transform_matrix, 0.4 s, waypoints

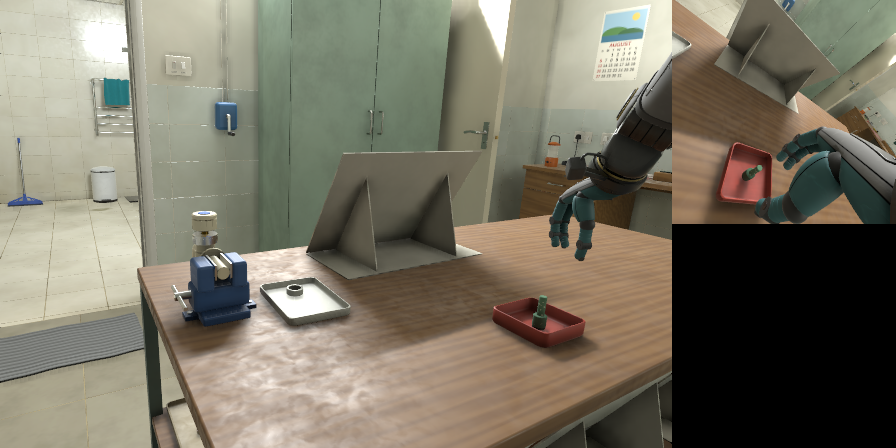R 586 -169 171, 1 0 -100, 99 -17 1, 45, tips 13 10 105, 20 68 105, 6 68 105. Base. Camera 23 273 350, 96 -16 -25, -15 -99 4
matrix: 0.170 0.985 0.006 0.586 0.985 -0.170 0.003 -0.169 0.004 0.006 -1.000 0.171; gripper: 0.045; thumb: 0.013 0.010 0.105; index: 0.020 0.068 0.105; middle: 0.006 0.068 0.105
base: 0.000 0.000 0.000

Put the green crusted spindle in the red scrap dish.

matrix: 0.170 0.985 0.001 0.586 0.985 -0.170 0.005 -0.167 0.005 0.000 -1.000 0.172
